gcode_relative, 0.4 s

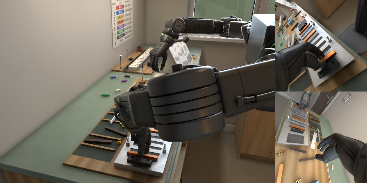R 455 -248 173, 0 0 -100, 57 82 0, 15, tips 13 25 104, 20 53 105, 5 53 105, -8 34 55, -18 33 50. L 408 179 41, -1 23 -97, 4 97 23, 9, tips 12 -29 104, 20 -51 105, 5 -51 105, -8 -36 47, -18 -35 43. Base. Camera 248 750 514, 27 -87 -41, -96 -30 0

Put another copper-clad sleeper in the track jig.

T1 G91 G1 X0.0 Y0.0 Z0.0 A0.0 B0.0 C0.0 S15.0
T2 G91 G1 X0.0 Y0.0 Z0.0 A0.0 B0.0 C0.0 S15.6
T2 M100 (thumb) 0.0 4.2 0.8
T2 M100 (index) 0.1 -4.6 0.2
T2 M100 (middle) 0.1 -4.9 0.5
